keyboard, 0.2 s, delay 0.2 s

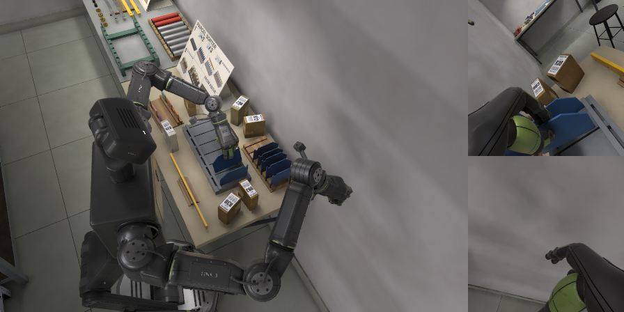R 296 950 541, 0 100 0, 98 0 21, 96, tips 15 -12 123, 23 106 124, 6 106 125, -10 40 66, -21 39 60. L -14 1185 874, 11 99 -9, -42 13 90, 0, tips 15 -39 124, 23 -53 125, 6 -54 125, -10 -42 56, -22 -42 51. Base. Camera 1326, 1 81 59, 100 -1 0

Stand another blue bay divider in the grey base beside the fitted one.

L> f1
